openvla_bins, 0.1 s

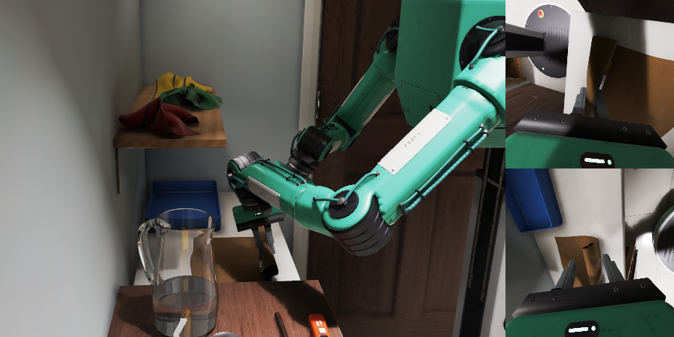R 49 110 1441, -52 83 22, 85 46 25, 51. L 33 195 1331, 22 92 31, -97 24 -3, 15. Base. Camera 618, 2 -96 -30

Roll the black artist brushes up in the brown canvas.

129 129 125 128 127 134 119 128 128 129 129 133 116 29 128 128 128
